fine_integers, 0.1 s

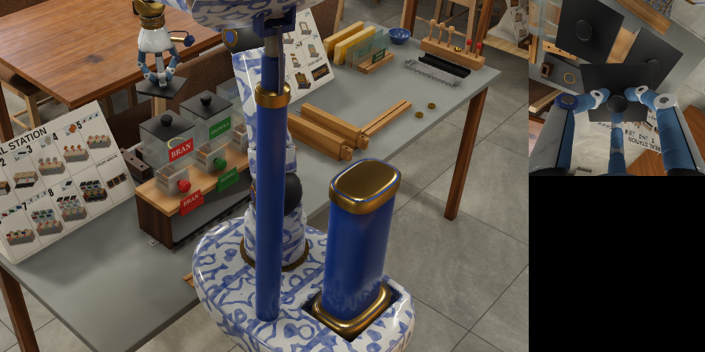R 527 -77 441, -6 -2 -100, 6 100 -3, 23, tips 0 -19 145, 18 10 145, -16 10 145. Base. Camera -711 868 1342, 53 -58 -62, -73 -69 1
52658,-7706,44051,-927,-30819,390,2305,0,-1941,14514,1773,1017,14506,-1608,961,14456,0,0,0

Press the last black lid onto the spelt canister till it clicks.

51003,-13966,44427,-4550,-30464,662,845,0,42,13514,-817,-478,12811,780,-367,12953,2,4,-1
